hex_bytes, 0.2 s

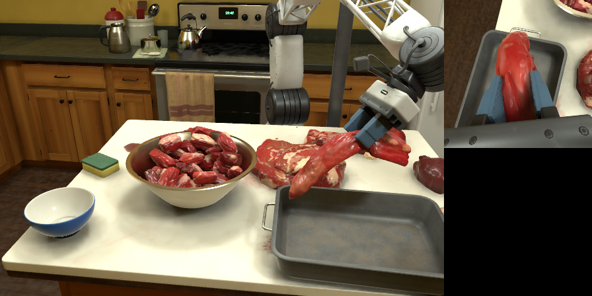R 267 318 718, -67 73 -15, -22 -1 97, 34. Camera 565, 0 43 90, 100 1 0

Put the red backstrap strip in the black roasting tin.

6AF622884800800800B1E
